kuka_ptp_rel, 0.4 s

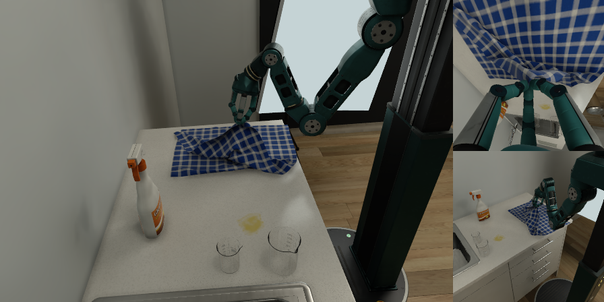R joints 13 21 134 -5 -109 -149, 481 -61 147, 25 23 -94, -76 65 -4, 0, tips 0 -7 153, 8 5 153, -6 4 153. Torso joints 719. Camera 548 929 688, -1 -83 -56, -100 5 -5

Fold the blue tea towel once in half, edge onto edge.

PTP_REL {A1 22.10, A2 -5.03, A3 -0.44, A4 22.12, A5 0.42, A6 -1.71}
GRIP(32.5)
SET_thumb({thumb_x 0.0, thumb_y -0.4, thumb_z 0.9})
SET_index({index_x 1.0, index_y 0.5, index_z 1.0})
SET_middle({middle_x -0.8, middle_y 0.4, middle_z 1.0})
